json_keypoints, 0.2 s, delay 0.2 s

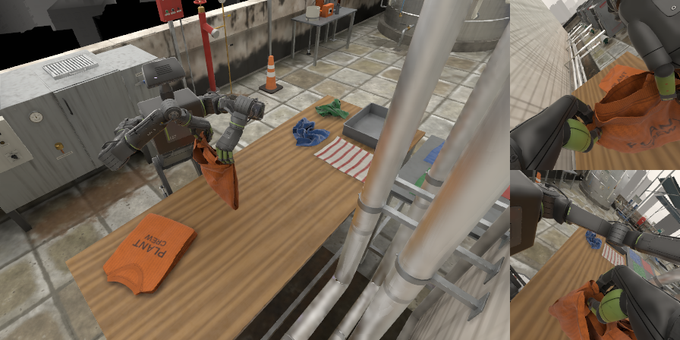R 364 17 379, 0 1 -100, -11 99 1, 4, tips 17 43 122, 21 62 126, 4 62 126, -13 58 123, -27 57 109. L 538 47 375, 0 1 -100, -27 96 1, 1, tips 16 -43 122, 21 -60 125, 4 -59 125, -12 -54 122, -28 -55 110. Base. Camera 1336 -305 1113, -62 38 -68, 54 84 -4
{"right": {"points": [364.2, 16.4, 498.7, 365.7, 5.3, 378.6, 363.0, 29.5, 378.8], "thumb": [17.1, 42.6, 121.6], "index": [20.7, 62.0, 125.8], "middle": [3.7, 61.8, 125.5], "ring": [-12.7, 58.0, 122.7], "little": [-27.3, 57.4, 109.4]}, "left": {"points": [537.7, 46.5, 495.1, 534.8, 57.4, 375.2, 540.4, 37.4, 375.0], "thumb": [16.2, -43.3, 121.9], "index": [20.5, -59.8, 125.4], "middle": [4.1, -58.5, 124.8], "ring": [-12.2, -53.5, 121.8], "little": [-27.6, -55.4, 109.5]}, "base": [0.0, 0.0, 0.000]}

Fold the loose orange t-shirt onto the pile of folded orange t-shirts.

{"right": {"points": [364.0, 16.4, 498.7, 365.4, 7.5, 378.6, 363.2, 27.3, 378.8], "thumb": [19.1, 64.6, 110.6], "index": [20.0, 44.6, 119.5], "middle": [4.7, 52.7, 121.5], "ring": [-12.7, 55.0, 121.7], "little": [-27.3, 56.6, 109.4]}, "left": {"points": [538.2, 46.6, 495.0, 535.4, 57.2, 375.0, 540.8, 37.9, 374.9], "thumb": [18.2, -66.3, 110.8], "index": [19.9, -41.9, 118.3], "middle": [4.5, -50.9, 121.5], "ring": [-12.2, -54.0, 121.7]}, "base": [0.0, -0.1, 0.000]}
